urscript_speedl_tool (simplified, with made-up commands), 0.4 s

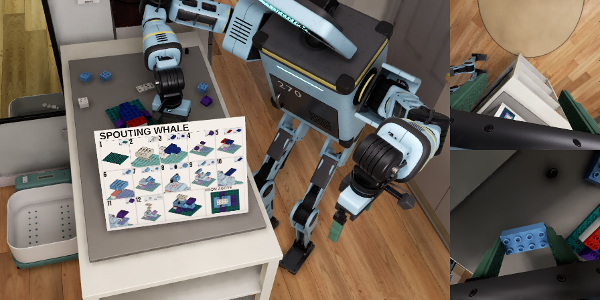R -98 1197 1161, 1 100 0, -98 1 21, 62. L 330 916 637, 0 100 0, -70 0 -71, 110. Base. Camera 1296, 4 74 67, 100 -6 0

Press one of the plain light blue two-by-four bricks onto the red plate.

right: speedl(in_tool([-0.081, 0.199, -0.003, 0.00, 0.00, -0.89]), a=5)
right: rq_move(134)
left: speedl(in_tool([0.000, 0.000, 0.000, 0.00, 0.00, 0.00]), a=5)
left: rq_move(0)
set_base([0.000, 0.000, 0.000])
